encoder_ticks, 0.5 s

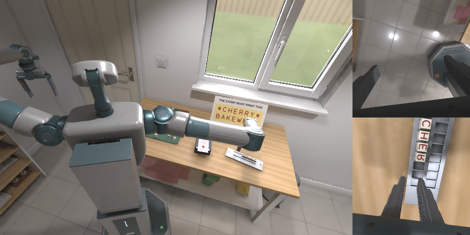R joints 99 113 -126 82 -90 62 -80, 174 -821 70, 0 0 -100, -77 63 0, 24. L joints -18 123 24 112 120 -81 32, 474 439 457, 0 0 -100, 0 -100 0, 128. Torso joints 794. Base. Camera -543 -174 1112, 72 -16 -67, -18 -98 4
3178,3336,612,2984,1022,2752,1134,24,1843,3446,2321,3323,3414,1125,2410,128,794,0,0,2048

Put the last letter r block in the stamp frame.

3154,3216,598,3111,977,2725,1503,32,1844,3444,2321,3324,3413,1125,2410,128,794,0,0,2048
